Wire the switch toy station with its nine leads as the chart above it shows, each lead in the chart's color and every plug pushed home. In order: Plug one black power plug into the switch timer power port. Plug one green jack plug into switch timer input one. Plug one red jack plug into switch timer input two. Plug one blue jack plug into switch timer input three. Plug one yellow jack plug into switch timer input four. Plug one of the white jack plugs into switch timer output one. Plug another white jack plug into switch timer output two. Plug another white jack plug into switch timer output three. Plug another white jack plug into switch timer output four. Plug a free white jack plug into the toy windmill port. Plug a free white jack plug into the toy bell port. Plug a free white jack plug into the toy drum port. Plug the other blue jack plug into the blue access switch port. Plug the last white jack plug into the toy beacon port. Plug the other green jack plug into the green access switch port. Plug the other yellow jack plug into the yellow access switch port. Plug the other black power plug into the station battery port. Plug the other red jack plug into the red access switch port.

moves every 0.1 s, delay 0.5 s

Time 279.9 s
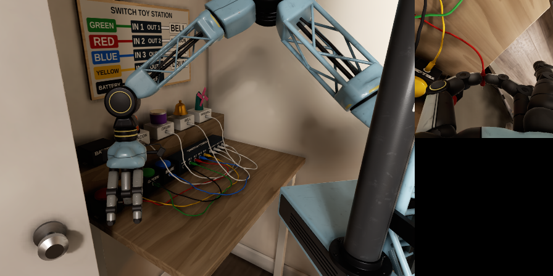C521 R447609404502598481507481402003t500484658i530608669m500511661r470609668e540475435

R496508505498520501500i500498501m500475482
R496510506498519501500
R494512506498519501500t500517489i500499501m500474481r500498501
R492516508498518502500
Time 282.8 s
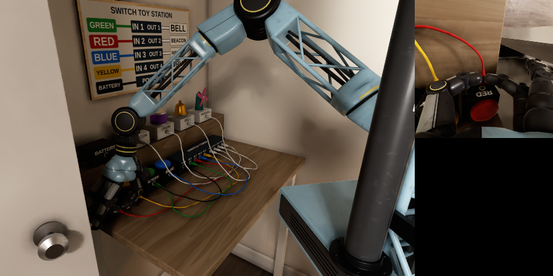C521 R434624416485597479444474421003t500485659i530596676m500511661r470595676e534485439

R492499506
hold
R497499502
R498499501
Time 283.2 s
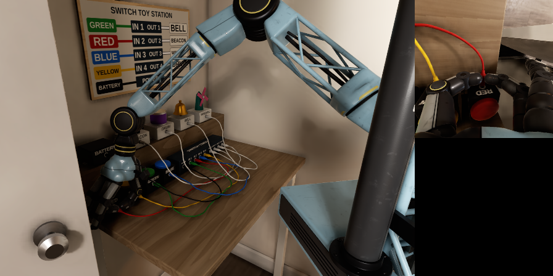C521 R433624417485597479444474421003t500485659i530596676m500511661r470595676e533486439

Rt500524481i500498501
R499499501
hold
hold
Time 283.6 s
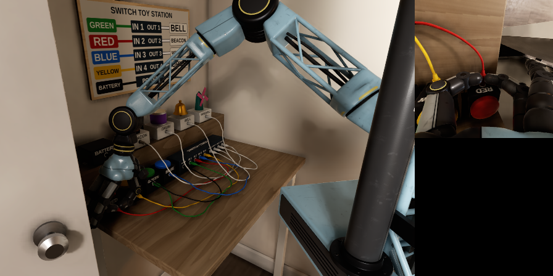C521 R432624417485597479444474421003t500485659i530596676m500511661r470595676e533486439

Rt500513492m500479487
R500499500t500499500i500501500m500499500
Rm500501500
Rt500499500
Rt500499500i500499500
Rt500498500i500499500m500502500
Rt500494500i500502499m500505500r500502499
Rt500491499i500516491m500508500r500515492
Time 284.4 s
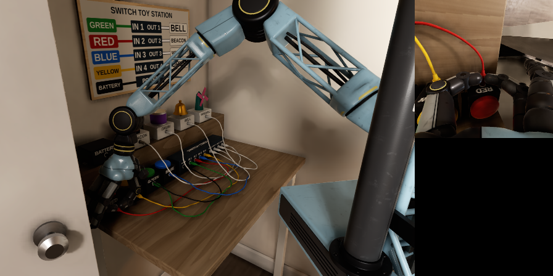C521 R432624417485597479444474421003t500484659i530595676m500511661r470595676e533486439

Rt500495499i500517491r500517491
Rt500499499i500516490r500516490
Ri500515489r500515489
Ri500512491r500513490
Ri500509492m500501499
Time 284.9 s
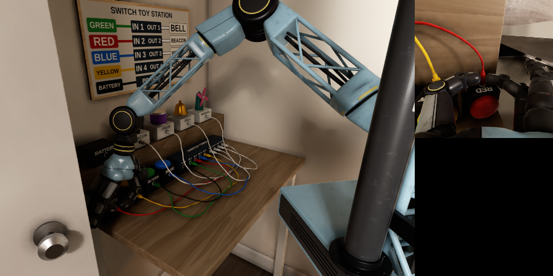C521 R432624417485597479444474421014t500479659i530599675m500516661r470599674e533486439

R502497500t500496500i500505496m500504499r500505496
R504494500501500499500t500493500m500508499
R508487499502500498500t500490500m500510500
R513481498503500498500
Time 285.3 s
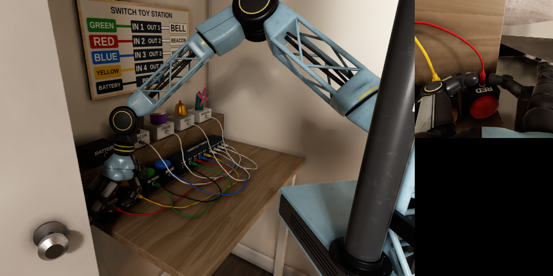C521 R432624417485597479444474421019t500477658i530620661m500520661r470619661e533486439

R524475496503500498500
R533472496503500497500
R539470498504500497500
R542470501504500496500
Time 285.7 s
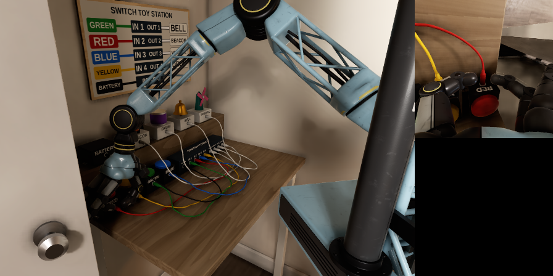C521 R433622417486597480444476421031t500472658i530625657m500527660r470624657e534483438

R544470505504500496500
R546469509504500496500
R547469511504500496500
R547468511504500496500
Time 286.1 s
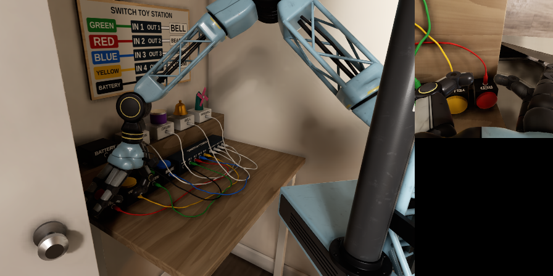C521 R445611416489598485443482420040t500467657i530625657m500531660r470624657e544470431

R547469511504500496500
R546469510504500496500
R545470510503500496500
R542472510503500496500
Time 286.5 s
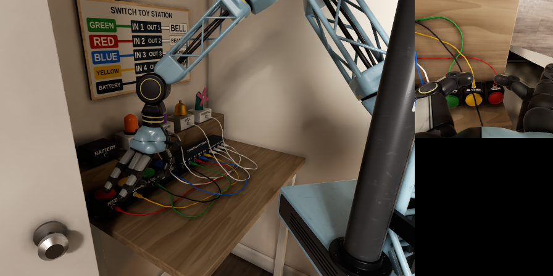C521 R464598419493599491442489419040t500467658i530625657m500531660r470624657e559456423

R532479508502500496500
R520486505502500497500
R509494503
hold
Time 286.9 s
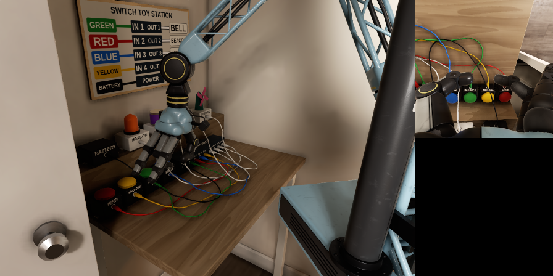C521 R483586423496600497442496419040t500467658i530625657m500531660r470624657e575445412

hold
hold
hold
hold
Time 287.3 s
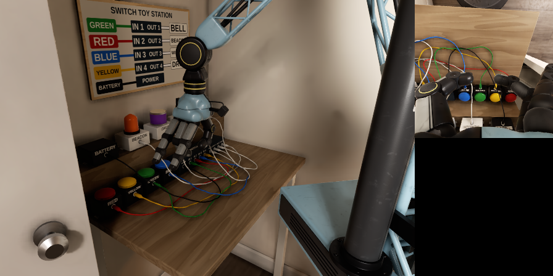C521 R492579426500600500442500419040t500467658i530625657m500531660r470624657e583441404

hold
hold
hold
hold
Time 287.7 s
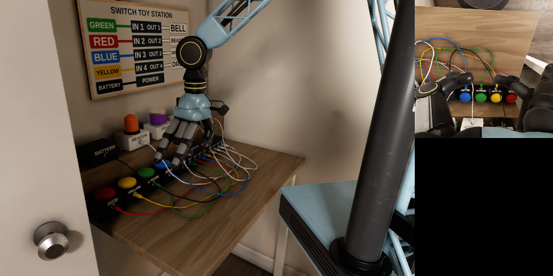C521 R492579426500600500442500419040t500467658i530625657m500531660r470624657e582441404

hold
hold
hold
hold
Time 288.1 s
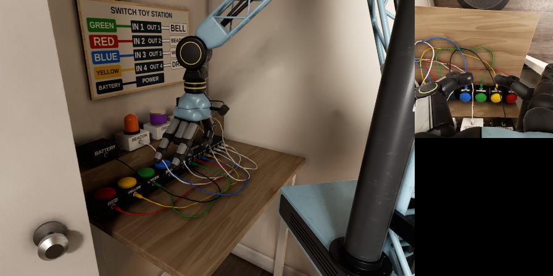C521 R492579426500600500442500419040t500467658i530625657m500531660r470624657e582441404

hold
hold
hold
hold
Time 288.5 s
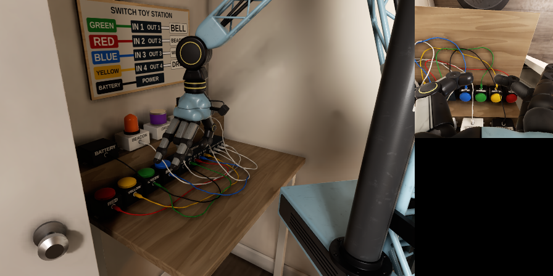C521 R492579426500600500442500419040t500467658i530625657m500531660r470624657e582441404

done
